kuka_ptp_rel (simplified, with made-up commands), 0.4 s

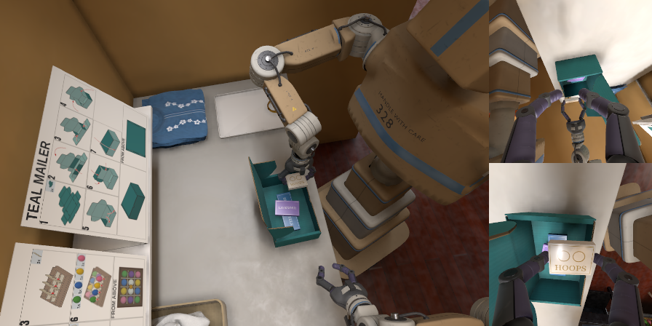R joints 93 16 -111 113 -69 -10 24, 329 -135 926, 7 4 -100, -94 34 -5, 64, tips 0 -40 146, 0 41 146. L joints 75 37 -82 69 -68 32 -81, 431 168 978, -13 -70 -70, 92 -34 17, 26, tips 0 21 146, 0 -21 147. Torso joints 585. Base. Camera 643 197 1942, -17 -43 -89, -85 52 -9

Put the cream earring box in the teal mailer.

R: PTP_REL {A1 -5.45, A2 -13.97, A3 -3.63, A4 -32.30, A5 2.56, A6 10.23, A7 -15.57}
R: GRIP(49.0)
L: PTP_REL {A1 -0.04, A2 0.06, A3 0.13, A4 0.28, A5 0.03, A6 -0.18, A7 0.19}
